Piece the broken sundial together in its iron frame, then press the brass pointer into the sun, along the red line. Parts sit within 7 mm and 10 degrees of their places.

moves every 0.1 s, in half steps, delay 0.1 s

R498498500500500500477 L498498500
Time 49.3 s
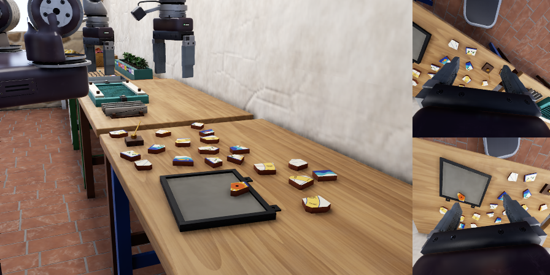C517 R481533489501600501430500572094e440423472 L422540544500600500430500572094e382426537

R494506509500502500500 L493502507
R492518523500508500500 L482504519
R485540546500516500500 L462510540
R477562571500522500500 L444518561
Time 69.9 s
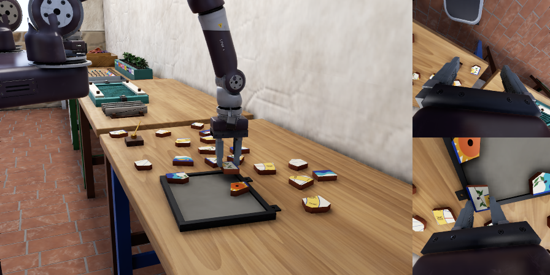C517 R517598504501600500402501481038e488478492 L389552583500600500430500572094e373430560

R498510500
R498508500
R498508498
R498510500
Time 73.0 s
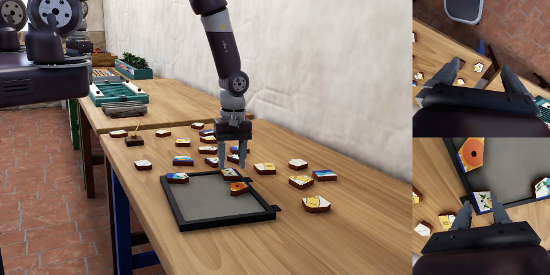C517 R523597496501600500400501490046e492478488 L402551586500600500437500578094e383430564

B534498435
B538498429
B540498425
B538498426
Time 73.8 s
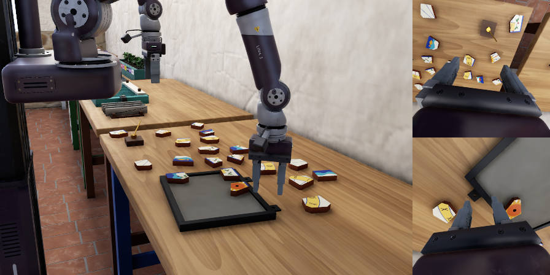C517 R540598458501600500404501527046e508478460 L460552586499600500470500595094e435430572

B513500474
B506500488
hold
hold
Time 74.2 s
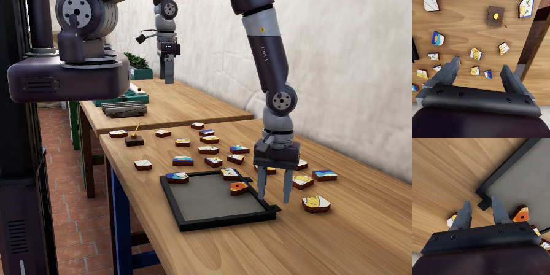C517 R540598453501600500405501532046e509478456 L467552584500600500475500597094e442430571

hold
hold
hold
hold
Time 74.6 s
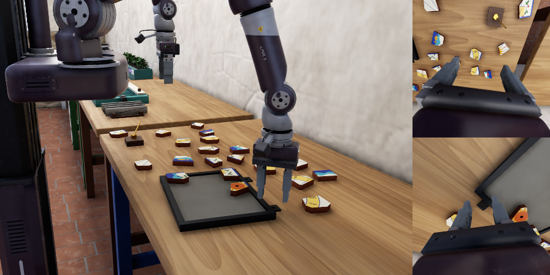C517 R541598453501600500405501532046e509478457 L467552584500600500474500597094e442430571

hold
hold
R495498517500510500522
R494498542500522500500
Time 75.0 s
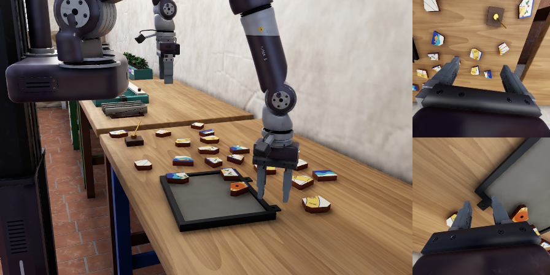C517 R540598454501600500406501534054e509478457 L467552584500600500474500597094e442430571

R491498574500538500500
R488496601500554500500
R485498617500562500500
R481498625500566500500
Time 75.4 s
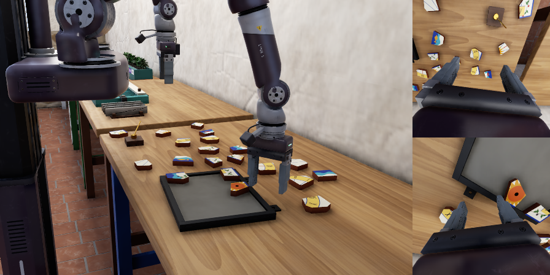C517 R539598474501600500423501564068e509477471 L467552584500600500474500597094e442430571

R481498627500568500500
R483498625502568498500
R484498623502568498500
R486498623502566500500
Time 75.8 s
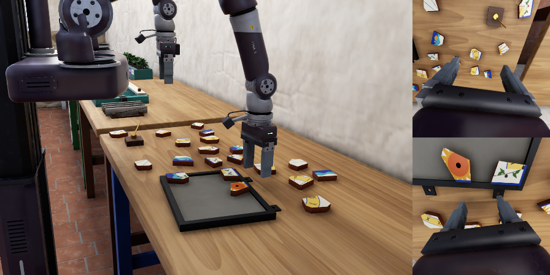C517 R535598500501600499463501593068e505478490 L467552584500600500474500597094e442430571

R485500627502568500500
R485500625502568500500
R483498625502568498500
R483500627502568498500
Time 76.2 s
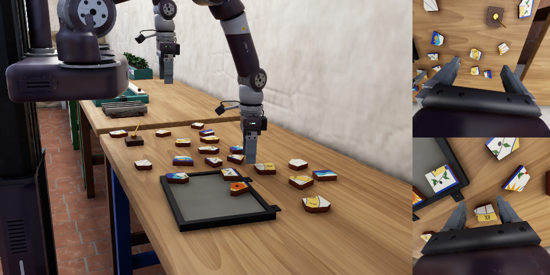C517 R532598530501600499517500598068e499482506 L467552584500600500474500597094e442430571

R485506625502566498500
R486512623504566501500
R487510614504562501500
R488504599502554498500
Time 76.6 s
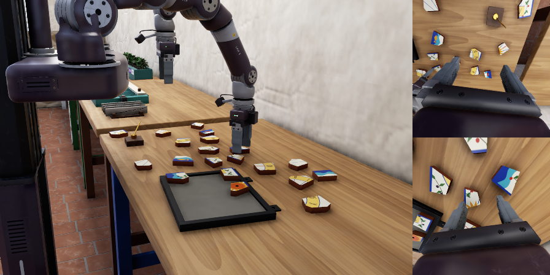C517 R529600555500600500559500580068e493493518 L467552584500600500474500597094e442430571

R491502570502538498500
R494506544502524498500
R499512518
R499518504
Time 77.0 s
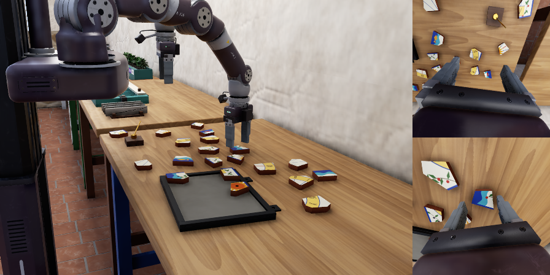C517 R527601563501600500571499571068e490501523 L467552584500600500474500597094e442430571

R500516498502500500500
R500512498
R500506498
R498502498
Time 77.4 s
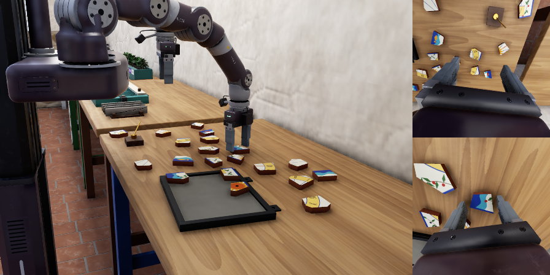C517 R528604563500600501571499571068e490504523 L467552584500600500474500597094e442430571

hold
R498498498
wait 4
R499498496
hold
R499498496
hold
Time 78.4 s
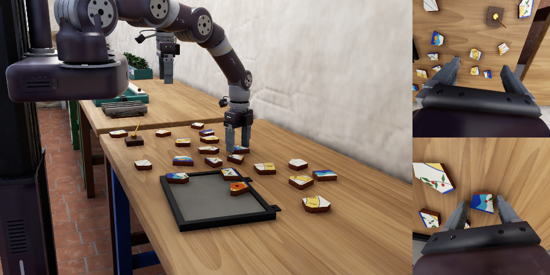C517 R528604563500600501571499571068e490504523 L467552584500600500474500597094e442430571

hold
R498498498500500500470
hold
hold
hold
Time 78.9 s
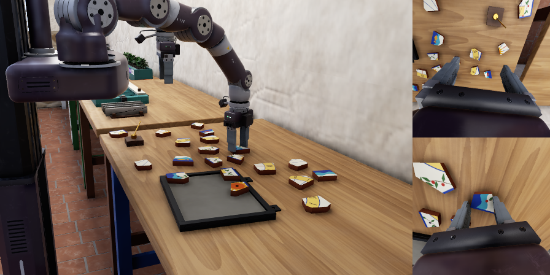C517 R528604563500600501571499571051e490504523 L467552584500600500474500597094e442430571

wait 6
R498480498 L509510506500498500462
R497464495 L521526516500494500500
R495458481 L539550530500488500500
R489464459 L553570542500484498500
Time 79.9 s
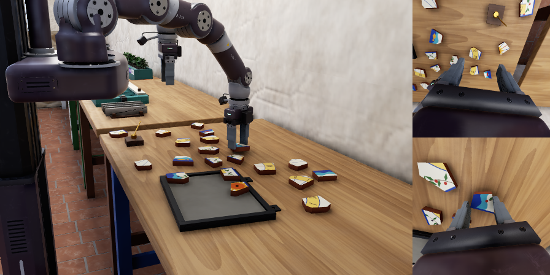C517 R528600562501600501571499571051e491497522 L470556587499600500472500596056e449435576

R479478427 L562582548502482498500
R472488397 L566586551502480498500
R465488380 L568590551502480498500
R464482374 L568592551502480498500
